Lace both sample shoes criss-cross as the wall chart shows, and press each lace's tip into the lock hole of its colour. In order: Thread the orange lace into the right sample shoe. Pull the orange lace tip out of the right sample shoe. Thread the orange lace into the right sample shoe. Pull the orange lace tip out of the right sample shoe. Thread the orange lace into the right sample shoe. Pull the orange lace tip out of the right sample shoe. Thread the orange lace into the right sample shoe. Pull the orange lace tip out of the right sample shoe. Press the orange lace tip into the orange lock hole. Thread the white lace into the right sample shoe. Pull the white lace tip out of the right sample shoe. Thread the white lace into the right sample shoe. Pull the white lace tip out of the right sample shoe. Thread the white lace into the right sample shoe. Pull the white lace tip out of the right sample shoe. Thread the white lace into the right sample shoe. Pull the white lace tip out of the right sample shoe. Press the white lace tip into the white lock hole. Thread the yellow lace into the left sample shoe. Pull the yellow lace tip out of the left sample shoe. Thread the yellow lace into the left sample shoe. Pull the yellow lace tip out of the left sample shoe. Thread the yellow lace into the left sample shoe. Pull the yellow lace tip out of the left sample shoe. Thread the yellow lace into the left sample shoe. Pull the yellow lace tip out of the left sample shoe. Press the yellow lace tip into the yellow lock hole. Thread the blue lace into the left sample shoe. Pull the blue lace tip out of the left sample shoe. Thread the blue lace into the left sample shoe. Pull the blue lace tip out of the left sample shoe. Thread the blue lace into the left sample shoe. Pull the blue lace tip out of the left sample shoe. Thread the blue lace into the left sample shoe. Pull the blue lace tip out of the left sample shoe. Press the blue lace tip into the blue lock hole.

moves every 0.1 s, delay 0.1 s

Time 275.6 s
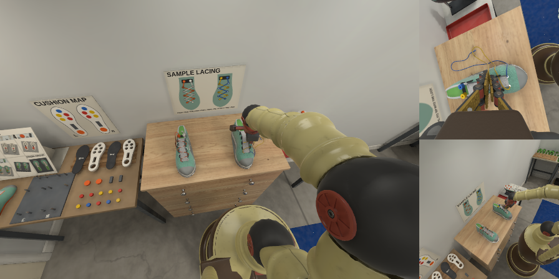C554 R549660368521593529496530405001e543540261

R497501500
R497501500
R496501499
R496501499
R497501499
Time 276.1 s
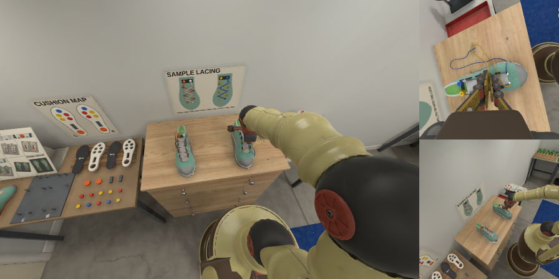C554 R547661368521593529496530405001e543540262

R497501500
R497501500
R497500500
hold
hold
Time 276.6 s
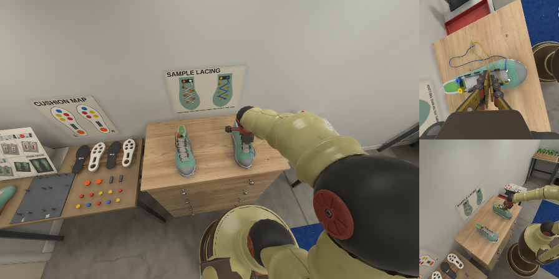C554 R545661368522593529496530405001e542540262

hold
R501500500500500500514
R501500500500500500511
hold
hold
hold
